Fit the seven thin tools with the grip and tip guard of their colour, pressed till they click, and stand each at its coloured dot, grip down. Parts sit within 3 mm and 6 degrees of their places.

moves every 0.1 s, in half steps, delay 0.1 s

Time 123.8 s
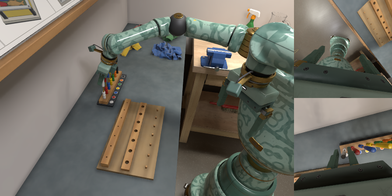C542 R453649439466594506518500598028e538585461 L564600341500600500459500591110e601545278

hold
R510488499
R522476496
R540462493
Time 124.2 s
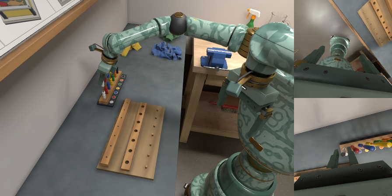C542 R454648439466594506518500598028e539585462 L564600341500600500459500591110e601545278

R556452492
R569452489
R579458486
R581462486
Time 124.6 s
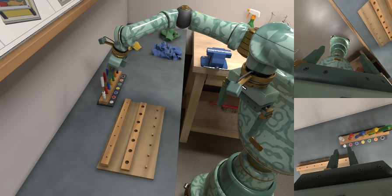C542 R468638436466594506518500598028e545581472 L564600341500600500459500591110e601545278

R577466486
R563474489
R545482490
R530488494
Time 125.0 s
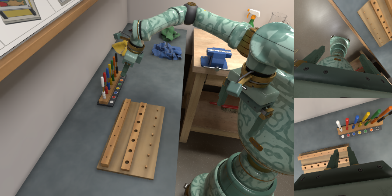C542 R482632434466594506518501598028e553580481 L565600341500600500459500591110e601545278

R516494497
R508498499
hold
hold
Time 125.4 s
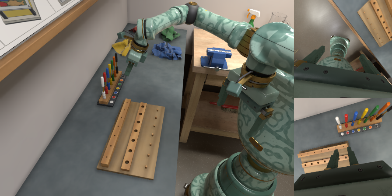C542 R486631433466594506518500598028e554580482 L564600341500600500459500591110e601545278

hold
hold
hold
hold
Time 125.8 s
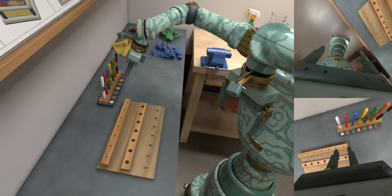C542 R486631433466594506518500598028e554580482 L564600341500600500459500591110e601545278

hold
hold
hold
hold
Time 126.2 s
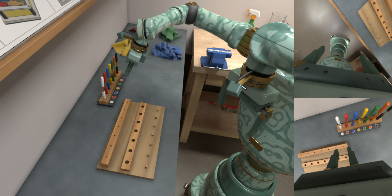C542 R486631433467594506518500598028e554580482 L564600341500600500459500591110e601545278

done
